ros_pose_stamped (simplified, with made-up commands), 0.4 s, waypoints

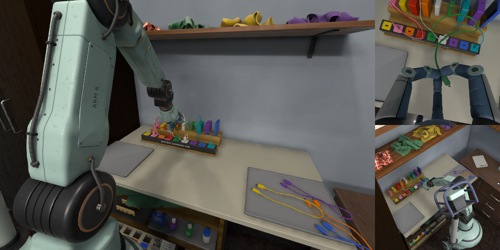R 540 69 213, 55 8 -83, -20 -95 -23, 3, tips 0 -2 132, 13 7 132, -11 6 131. Base. Camera -149 -291 551, 85 35 -40, 38 -93 0
pose: {position: {x: 0.5397, y: 0.0687, z: 0.2128}, orientation: {x: -0.948, y: 0.128, z: -0.278, w: 0.082}}
gripper: {position: 0.0034}
thumb: {thumb_x: 0.0000, thumb_y: -0.0018, thumb_z: 0.1318}
index: {index_x: 0.0128, index_y: 0.0075, index_z: 0.1322}
middle: {middle_x: -0.0107, middle_y: 0.0065, middle_z: 0.1308}
base: {forward: 0.0000, left: 0.0000, turn_left: 0.000}

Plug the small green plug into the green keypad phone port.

pose: {position: {x: 0.5835, y: 0.1689, z: 0.2506}, orientation: {x: -0.900, y: 0.148, z: -0.369, w: 0.182}}
gripper: {position: 0.0000}
thumb: {thumb_x: 0.0000, thumb_y: 0.0010, thumb_z: 0.1299}
index: {index_x: 0.0086, index_y: 0.0045, index_z: 0.1297}
middle: {middle_x: -0.0093, middle_y: 0.0056, middle_z: 0.1297}
base: {forward: 0.0000, left: 0.0001, turn_left: 0.000}
